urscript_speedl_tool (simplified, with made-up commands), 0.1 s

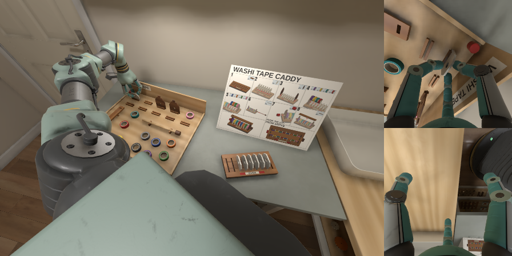R 537 442 -178, 0 100 0, -75 0 66, 142, tips 0 -82 147, 71 41 147, -71 41 147. L -333 537 680, 3 100 6, -58 -3 81, 22, tips 0 19 147, 17 -9 146, -17 -10 147. Base. Head 42 52. Camera 593, 0 79 62, 100 0 0

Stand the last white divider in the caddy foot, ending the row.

right: speedl(in_tool([0.000, 0.000, 0.000, 0.00, 0.00, 0.00]), a=5)
right: rq_move(0)
right: set_thumb([0.000, 0.000, 0.000])
right: set_index([0.000, 0.000, 0.000])
right: set_middle([0.000, 0.000, 0.000])
left: speedl(in_tool([0.000, 0.000, 0.000, 0.00, 0.00, 0.00]), a=5)
left: rq_move(233)
left: set_thumb([0.000, 0.000, 0.000])
left: set_index([0.000, 0.000, 0.000])
left: set_middle([0.000, 0.000, 0.000])
set_base([0.000, 0.000, 0.00])
set_head([0.00, 0.00])
